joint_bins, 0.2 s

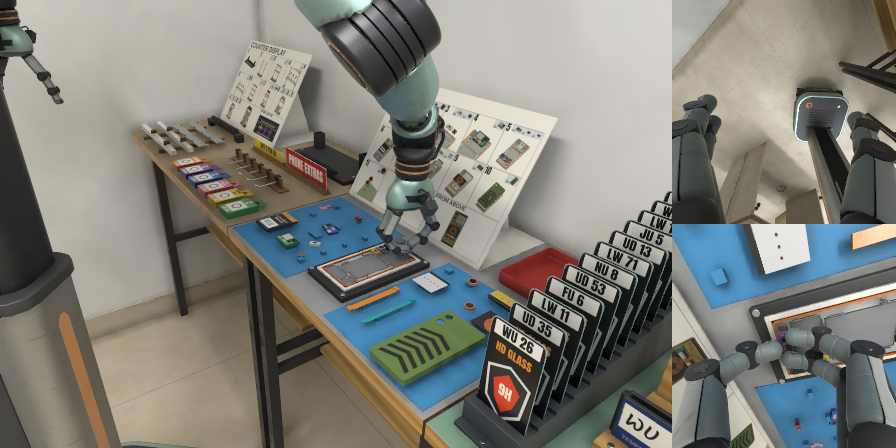R joints -23 45 82 48 -61 -125, 270 -516 813, 0 0 -100, -48 88 0, 1, tips 0 -11 129, 12 10 131, -12 5 130. L joints 14 20 102 21 -115 95, 469 332 1028, 0 0 -100, 0 -100 0, 126, tips 0 75 145, 12 -74 147, -12 -74 147. Torso joints 890. Base. Camera -541 -486 1283, 88 11 -46, 12 -99 0

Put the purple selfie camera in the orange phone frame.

129 127 126 127 128 127 0 128 128 128 128 128 128 128 128 128 128 128 128 128 128 128 255 128 128 128 128 128 128 128 128 128 128 128 128 128
